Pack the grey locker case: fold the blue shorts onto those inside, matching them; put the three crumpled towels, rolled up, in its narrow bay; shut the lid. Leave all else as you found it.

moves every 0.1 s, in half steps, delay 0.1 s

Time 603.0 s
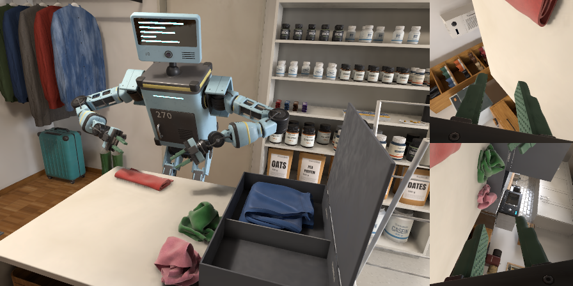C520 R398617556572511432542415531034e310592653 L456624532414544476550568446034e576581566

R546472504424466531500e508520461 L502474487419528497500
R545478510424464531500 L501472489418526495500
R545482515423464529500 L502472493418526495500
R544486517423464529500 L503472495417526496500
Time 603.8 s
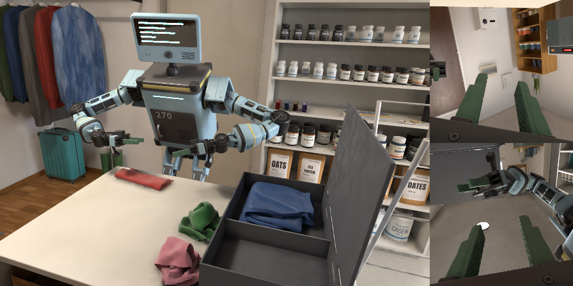C520 R417610562598496482518521596049e315598633 L457612529404515475517457411034e579585572

R529518524427456526507 L503474503415518496503
R524522522427454528500 L502474506415516498500
R519526519429454528508e520478439 L504476507418516500500
R514530517433452526500 L505478509418516500500e493538517
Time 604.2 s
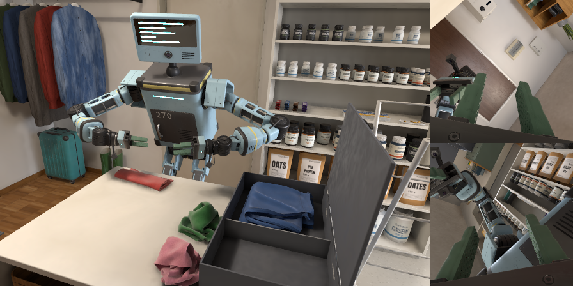C520 R423614567598516513479570569064e319597621 L458606530402503482506412453037e579592576

R511532513437452527506 L505480509420514501500e490540516
R504532507441454526500 L505482509425512503500
R501532502447456526507 L506482511432512503500
R497530499447456526500 L506484513432512505500
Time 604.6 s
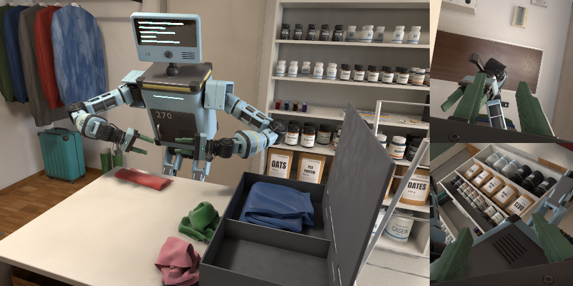C520 R425621570583545532448584518077e323591609 L460602532400494494506401510037e578599579

R494528496449456525505 L506484513433510507500
R491526490454458526500 L506486513435510509500
R489524487458460526505 L506488513439510507500
R491522484462462525500 L508490510446508507500
